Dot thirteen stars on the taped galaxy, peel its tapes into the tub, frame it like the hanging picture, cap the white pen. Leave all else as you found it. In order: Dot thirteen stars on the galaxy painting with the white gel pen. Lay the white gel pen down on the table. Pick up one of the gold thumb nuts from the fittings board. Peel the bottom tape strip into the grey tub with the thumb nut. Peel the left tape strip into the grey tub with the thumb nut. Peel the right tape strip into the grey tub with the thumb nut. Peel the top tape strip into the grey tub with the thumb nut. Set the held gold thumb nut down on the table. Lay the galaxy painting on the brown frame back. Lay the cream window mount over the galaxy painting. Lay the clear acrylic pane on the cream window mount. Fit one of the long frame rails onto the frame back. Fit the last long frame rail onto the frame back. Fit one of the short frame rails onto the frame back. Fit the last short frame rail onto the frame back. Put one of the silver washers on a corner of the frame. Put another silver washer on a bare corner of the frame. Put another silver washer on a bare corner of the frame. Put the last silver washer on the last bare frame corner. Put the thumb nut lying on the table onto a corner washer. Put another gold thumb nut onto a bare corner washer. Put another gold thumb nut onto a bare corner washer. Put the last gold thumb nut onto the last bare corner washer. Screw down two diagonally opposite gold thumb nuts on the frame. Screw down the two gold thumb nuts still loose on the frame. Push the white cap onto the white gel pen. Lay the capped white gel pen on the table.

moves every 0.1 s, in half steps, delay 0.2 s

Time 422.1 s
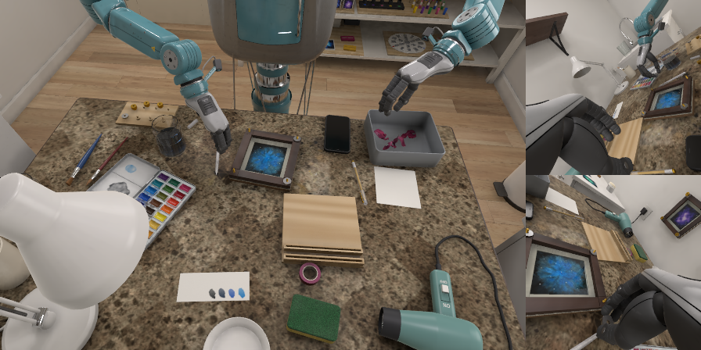C553 R475647382500600501554501416013t515531625i524558625m506560625e409586446 L575620392472594481579534552036t514479624i521428626m504428625e639572475

R503530488
hold
hold
hold
hold
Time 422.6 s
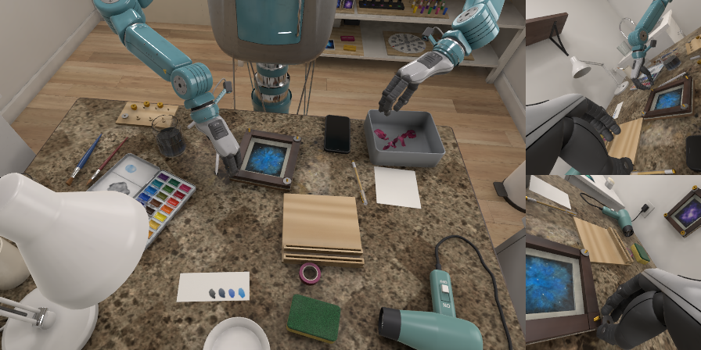C553 R478652375500600500554500416013t515531625i524558625m507560625e414589444 L575620392472594481579534552036t514479624i521428626m504428625e639572475

R506500502
R512502503
R514504504500498500500
R511504505
R506504502
R502506501
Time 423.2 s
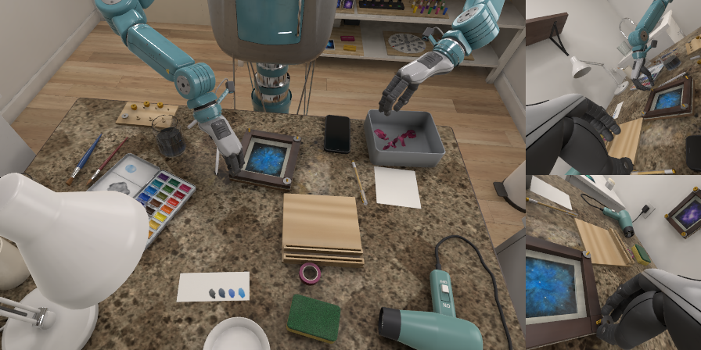C553 R480653375500600500555500416013t515531625i524558625m507560625e415589444 L575620392472594481579534552036t514479624i521428626m504428625e639572475

R500506500e501496498
R500506500
R500506500
R500506500
R500508500
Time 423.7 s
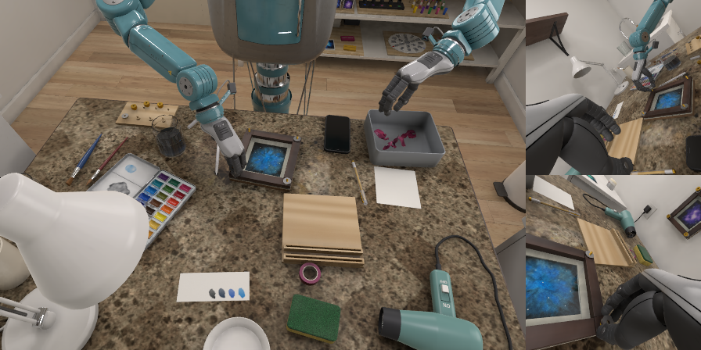C553 R481654375500600500555500416013t515531625i524558625m507560625e416589443 L575620392472594481579534552036t514479624i521428626m504428625e639572475

R500508500
hold
hold
hold
Rt501503499i500499500m500499499
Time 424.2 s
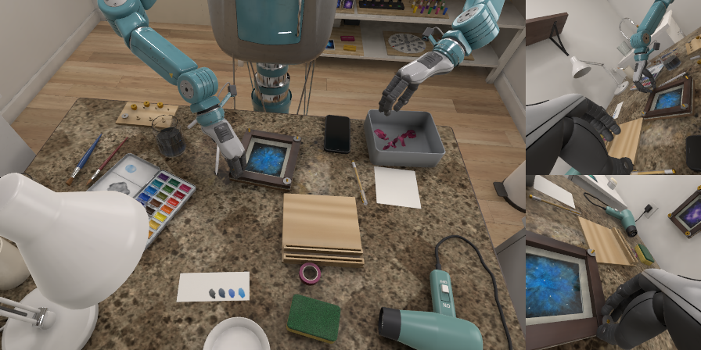C553 R481656375500600500555500416013t515532625i524558625m507561625e416590443 L575620392472594481579534552036t514479624i521428626m504428625e639572475

Rt500499500i500499500m500499500
Ri500501500m500501500
Rt500498500i500502500m500502500
Rt500498500i500503500m500503500
Rt500497500i500503500m500503500
Rt500495500i500507500m500505500
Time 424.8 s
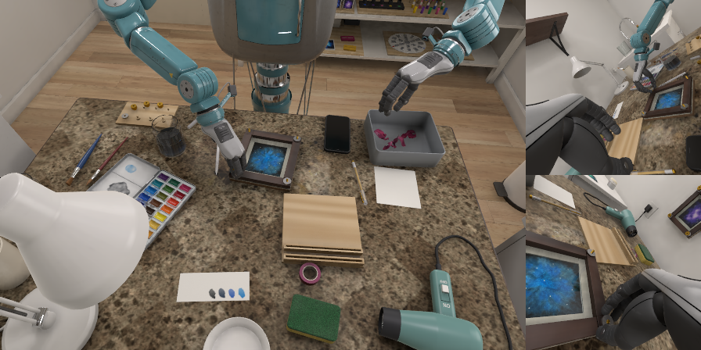C553 R481656375500600500555500416016t515530625i524559625m507562625e416590443 L575620392472594481579534552036t514479624i521428626m504428625e639572475

Rt500497500
hold
hold
hold
hold
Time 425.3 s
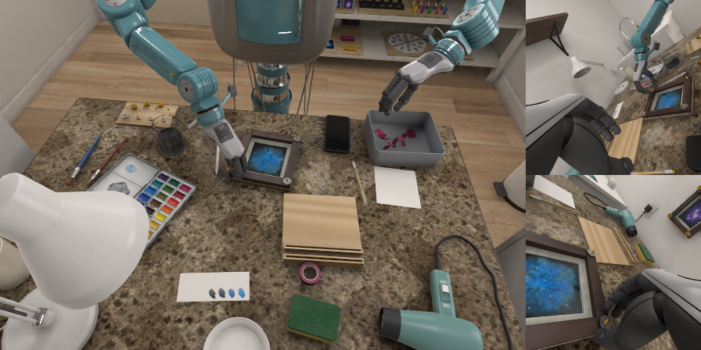C553 R481656375500600500555500416027t515526625i524567625m507568625e416590443 L575620392472594481579534552036t514479624i521428626m504428625e639572475

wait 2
R500494500
R500482500
R491468513
R478456538
R460458565500502500500
R445476588
R438492603e410490568
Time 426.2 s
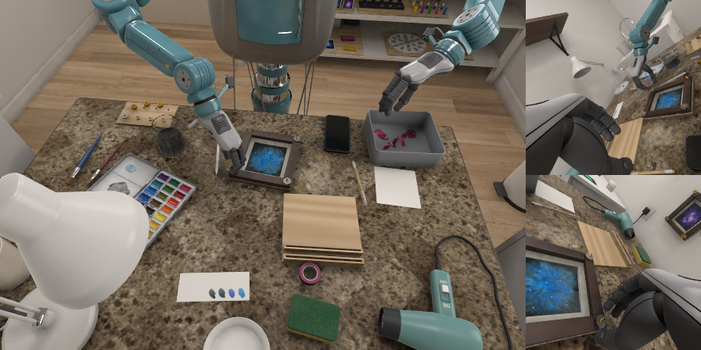C553 R478648381500600500555500416027t515526625i524567625m507568625e407586447 L575620392471594481579534552036t514479624i521428626m504428625e639572475

R435496608e414486578
R435496608502502501500
R433496607
R425498601503502499500
R414500589
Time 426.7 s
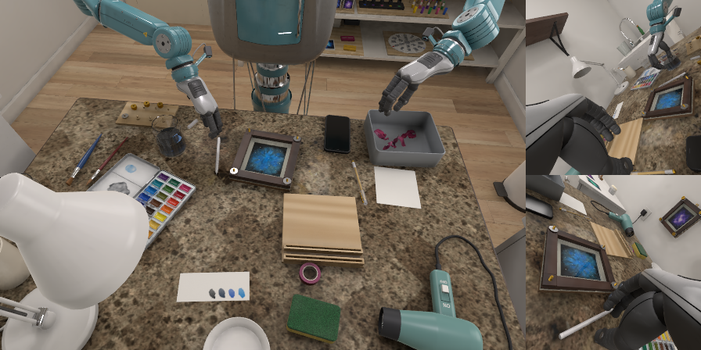C553 R461646407500600499553499415027t515526625i524567625m507568625e385584468 L575620392471594481578534552036t514479624i521428626m504428625e639572475

R401502572
R390504555
R382504538502502501500
R378506526
R377506520
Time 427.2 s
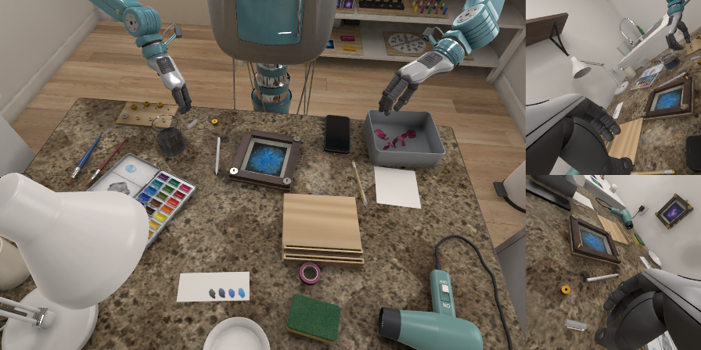C553 R435646427500600500553500415027t515526625i524567625m507568625e372574498 L575620392471594481578534552036t514479624i521428626m504428625e639572475

R377506518
R377508518500502500500
R377512518
R400522514
R442538508
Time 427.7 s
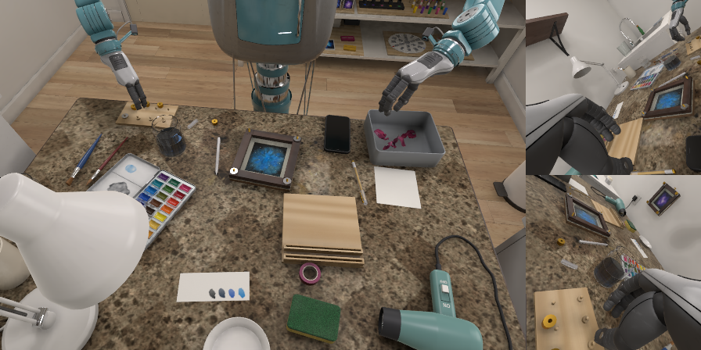C553 R406647431500600500551500414027t515526625i524567625m507568625e371568512 L575620392471594481579534552036t514479624i521428626m504428625e639572475

R476540504
hold
hold
hold
hold
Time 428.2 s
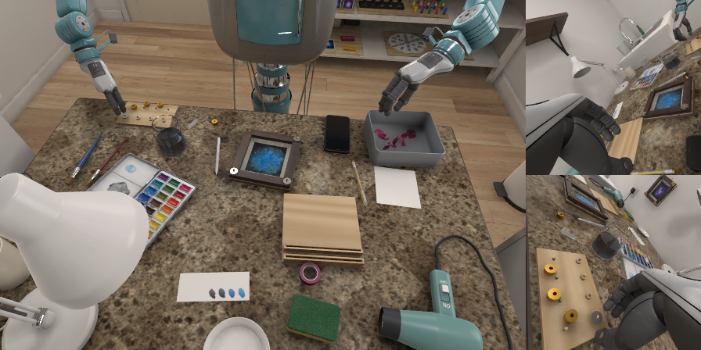C553 R391654433500600500551500414027t515526625i524567625m507568625e371568513 L575620392472594481579534552036t514479624i521428626m504428625e639572475

hold
hold
R503500499
hold
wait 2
R506508499
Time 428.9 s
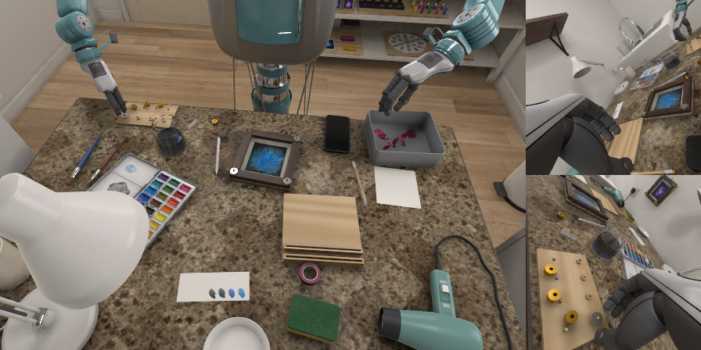C553 R392654433500600500551500414027t515526625i524567625m507568625e371568513 L575620392472594481579534552036t514479624i521428626m504428625e639572475

R510518495
R512526493
R512530493
R507526497500502500500
R503518499
R500508500
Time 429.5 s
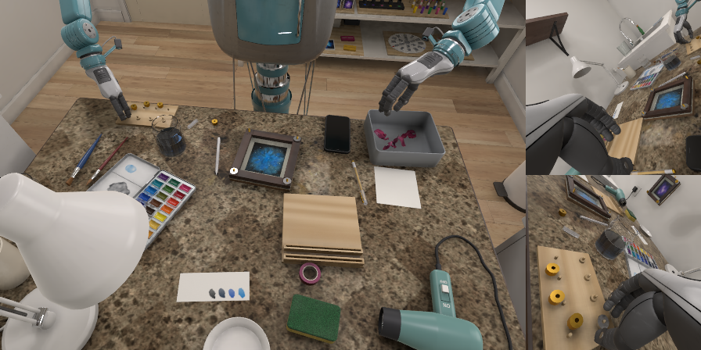C553 R394660432500600500551500414027t515526625i524567625m507568625e371571509 L575620392472594481579534552036t514479624i521428626m504428625e639572475

hold
Rt500501499
hold
Rt500506499i499497500m500497500
Rt500505500i499495500m500495500
Ri500495500m500495500
Rt500503500i500494500m500495500
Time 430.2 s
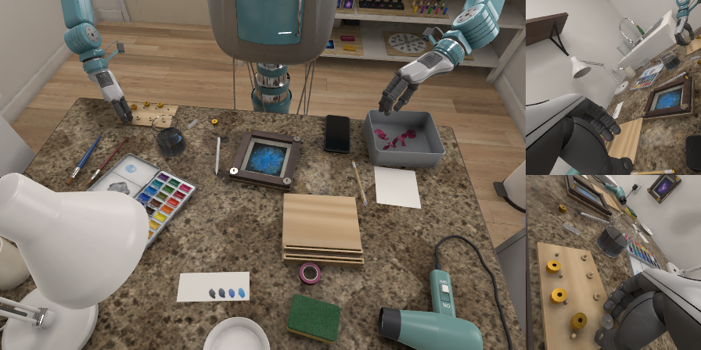C553 R394661431500600500550500414023t515528624i524566625m507566625e371571508 L575620392472594481579534552036t514479624i521428626m504428625e639572475

Rt500504500i500494500m500495500
Ri500494500m500495500
Rt500499500i500494500m500499500
Rt500502499i500498499m500498499
Rt500506499i499498499m500497499
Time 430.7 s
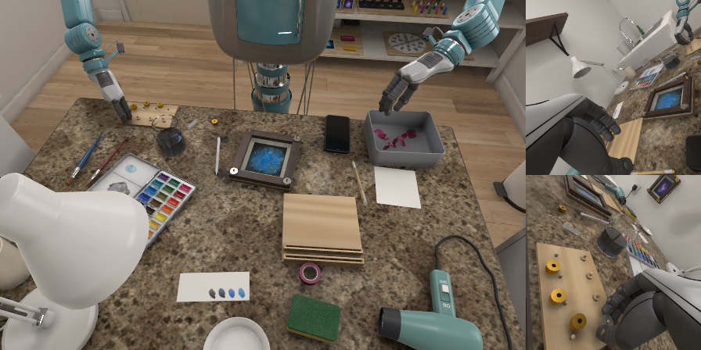C553 R394661431500600500550500414014t516530625i524559626m507560626e371571508 L575620392472594481579534552036t514479624i521428626m504428625e639572475

Rt500508499
hold
Ri500497499m499497498
hold
hold
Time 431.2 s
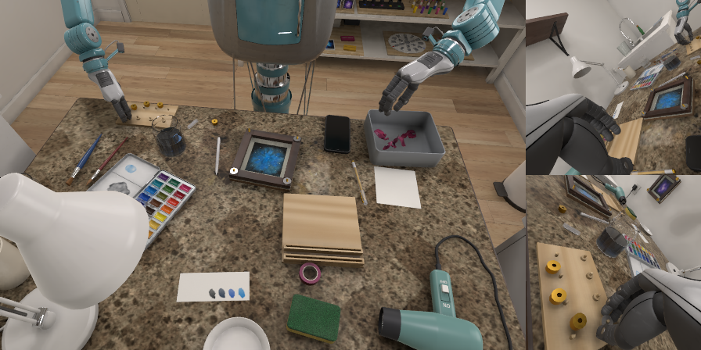C553 R394661432500600500550500414013t515531625i524558626m507560626e371571508 L575620392472594481579534552036t514479624i521428626m504428625e639572475

R500502500
R500498500
R500496500
R500492500
R500488500t501505498i499498499m500497499
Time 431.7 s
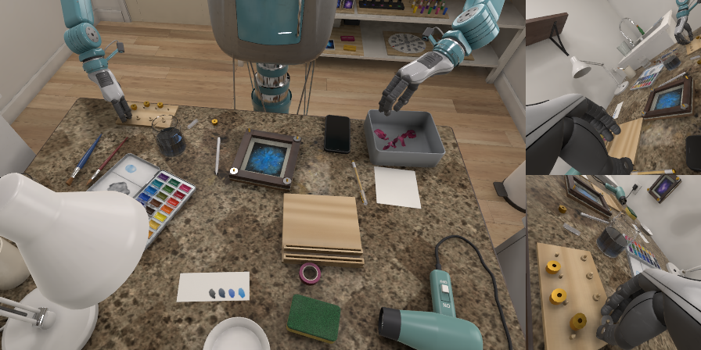C553 R394661432500600500550500414013t515531625i524558626m506560625e371571508 L575620392472594481579534552036t514479624i521428626m504428625e639572475

R500482500
R504464500
R514448500t500505499m500498500
R548442495500498500500
R588450490
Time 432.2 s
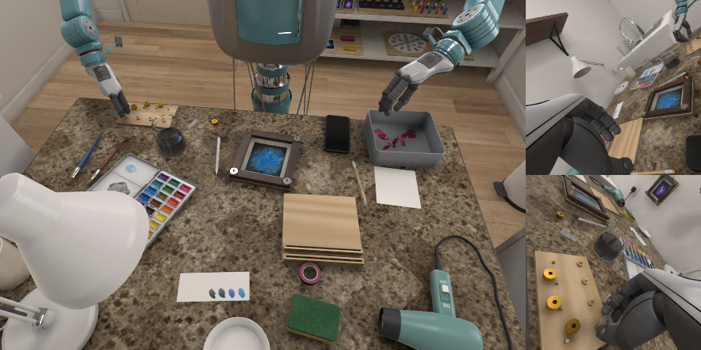C553 R395654432500600500550500414013t516531624i524558625m506560625e371569511 L575620392472594481579534552036t514479624i521428626m504428625e639572475

R613468487
R623486487500498500500
R626494486e502524435
R627496484t500506499m500497499e506526421
R624496478498498499500
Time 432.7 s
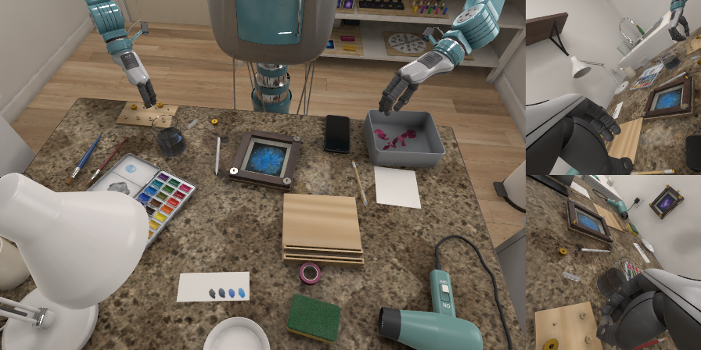C553 R420646429499600500552501415013t515531625i524558625m506560626e371570507 L575620392472594481579534552036t514479624i521428626m504428625e639572475

R623500475
R621502468
R619502463e553544384
R620504458501498498500
R618504457
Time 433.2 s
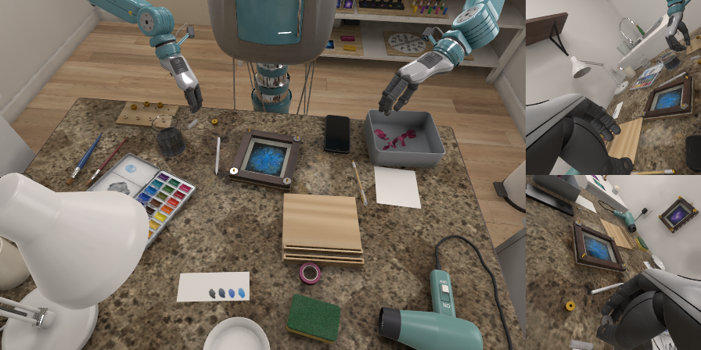C553 R453645423500600500553500415013t515531625i524558625m506560626e377580482 L575620392472594481579534552036t514479624i521428626m504428625e639572475

R618508457
R612512460498498499500e590532416
R581526471
R543536485
R515530495
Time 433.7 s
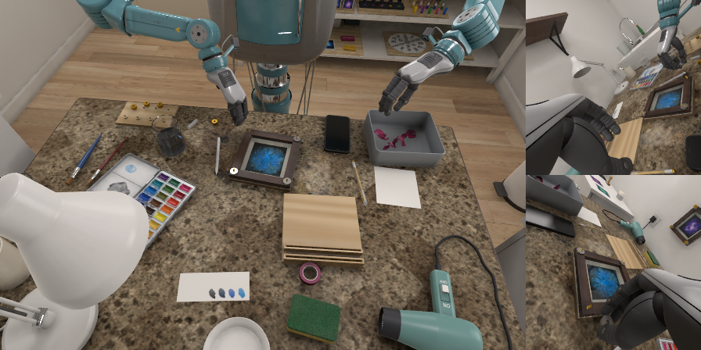C553 R485649412500600500554500416013t515531625i524558625m506560626e401592453 L575620392472594481579534552036t514479624i521428626m504428625e639572475

hold
hold
hold
hold
hold
R497500501
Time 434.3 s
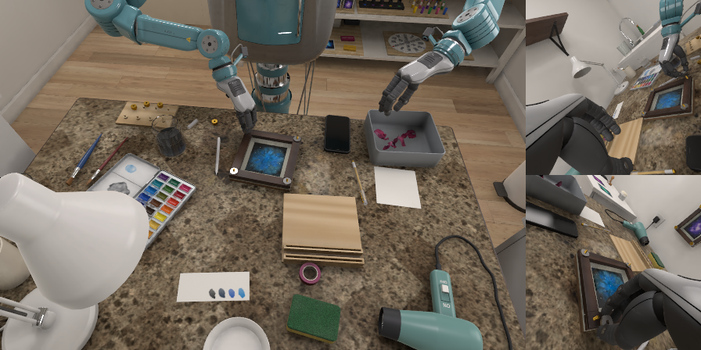C553 R487652411500600500554500416013t515531625i524558625m506560626e403594453 L575620392472594481579534552036t514479624i521428626m504428625e639572475

hold
hold
hold
R509500501
R515500503
R517502504
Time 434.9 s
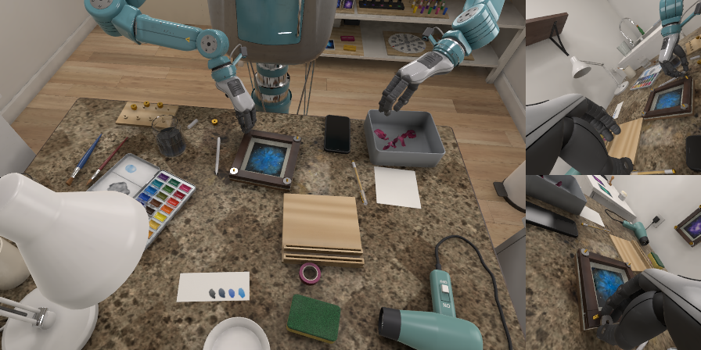C553 R487652412500600500554500416013t515531625i524558625m506560626e403594453 L575620392472594481579534552036t514479624i521428626m504428625e639572475

R512504503
R508504503
R502506501
R500506500
R500506500
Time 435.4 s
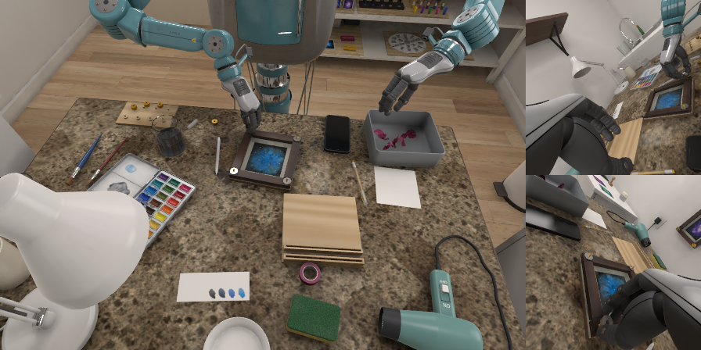C553 R490653412500600500554500416013t515531625i524558625m506560626e406596452 L575620392472594481579534552036t514479624i521428626m504428625e639572475

R500506500
R500506500
R500508500
R500508500
hold
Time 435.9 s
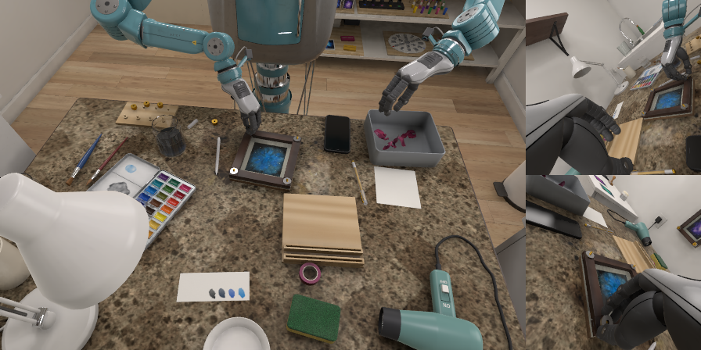C553 R490655412500600500554500416013t515531625i524558625m506560626e406597452 L575620392472594481579534552036t514479624i521428626m504428625e639572475

hold
hold
Rt500502499i500499500m500498499
Rt500501500i500499500m500499500
Rt500499500i500501500m500501500
Rt500498500i500502500m500502500
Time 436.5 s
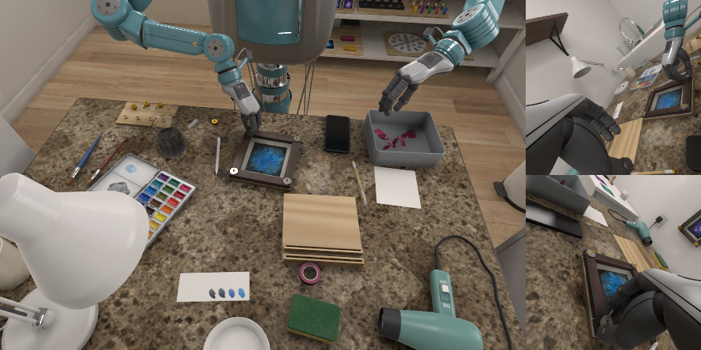C553 R490656412500600500554500416014t515531625i524558626m506560626e406597452 L575620392472594481579534552036t514479624i521428626m504428625e639572475

Rt500498500i500503500m500503500
Rt500497500i500503500m500503500
Rt500496500i500507500m500505500
Rt500498500
Rm500502499
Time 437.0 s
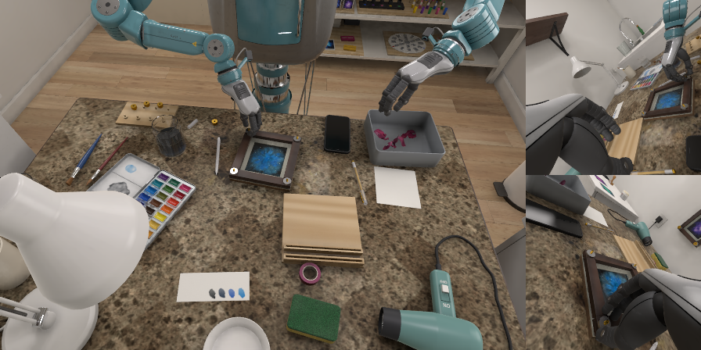C553 R490656412500600500554500416020t515528625i524562626m506564626e406597452 L575620392472594481579534552036t514479624i521428626m504428625e639572475

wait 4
Rt500501499
R500494500
R500484500
R486474507500496500500
R460468522502492501500
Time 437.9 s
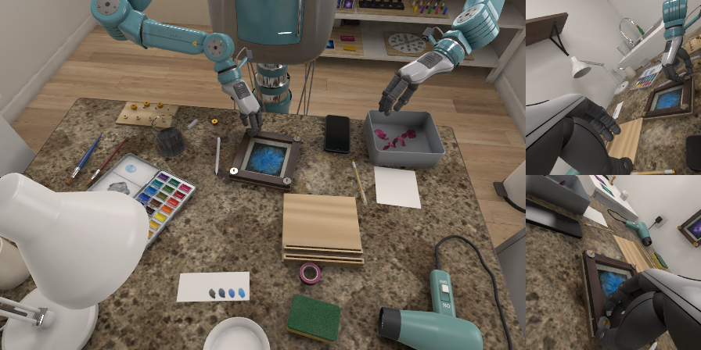C553 R490654412500600500554499416025t515527624i524567626m506567625e406596452 L575620392472594481579534552036t514479624i521428626m504428625e639572475

R431474536500486500500e431460541
R410486547500480500500e415456564
R400500552500478500500e415458583
R399510553502478501500
R420524543502484501500
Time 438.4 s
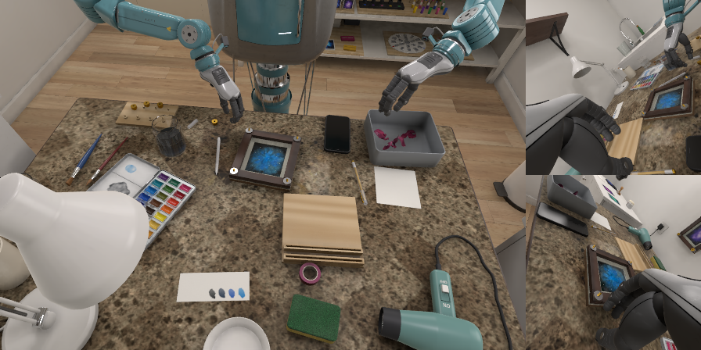C553 R471649422500600499565499424025t515527624i524567626m506567625e388587465 L575620392471594481578534552036t514479624i521428626m504428625e639572475

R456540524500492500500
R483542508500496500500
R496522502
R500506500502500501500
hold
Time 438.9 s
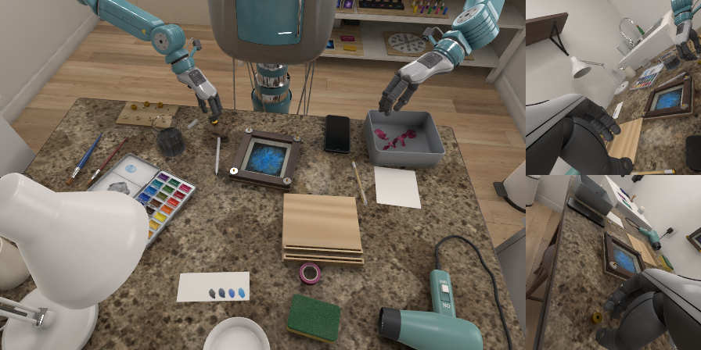C553 R460656427500600499572499430025t515527624i524567626m506567625e381585476 L575620392472594481579534552036t514479624i521428626m504428625e639572475

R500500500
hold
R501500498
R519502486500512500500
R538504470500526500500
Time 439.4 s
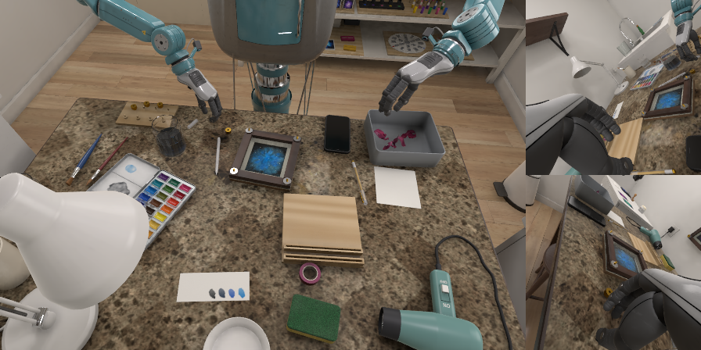C553 R460657427500600500571500430025t515527624i524567626m506567625e381585476 L575620392472594481579534552036t514479624i521428626m504428625e639572475

R549506461500534500500
R551506459498534499500
R536504473498524499500
hold
R501500498
